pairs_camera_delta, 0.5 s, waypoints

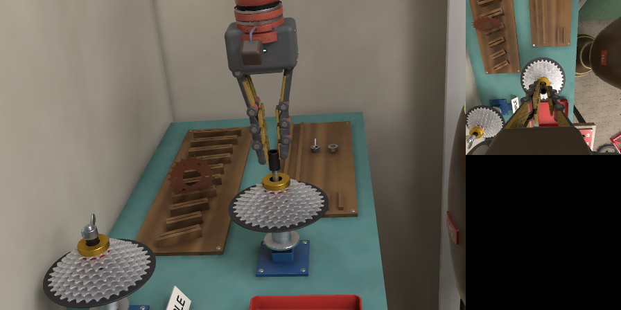R 58 -14 909, 12 89 44, 98 -5 -17, 15. Base. Camera 577, -12 -90 -43

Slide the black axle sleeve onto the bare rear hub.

position x=+2 y=+12 z=+6 grip=-5
